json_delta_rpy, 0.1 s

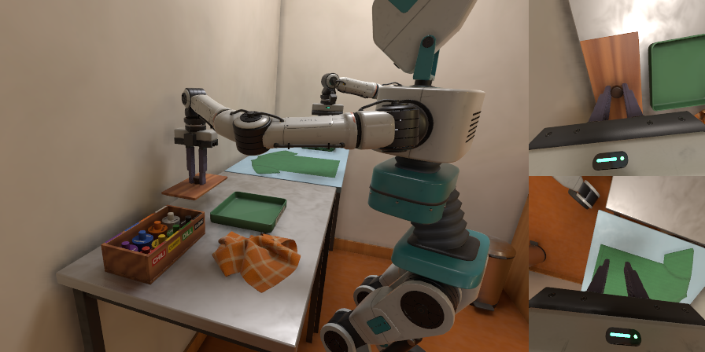R 476 -226 158, 0 0 -100, 84 54 0, 35. L 595 366 84, 0 0 -100, -92 -40 0, 27. Base. Camera -146 898 396, 62 -72 -31, -75 -66 4

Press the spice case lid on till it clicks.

{"left": {"position": {"x": -10.3, "y": 15.4, "z": 9.9}, "grip": 0.00}}
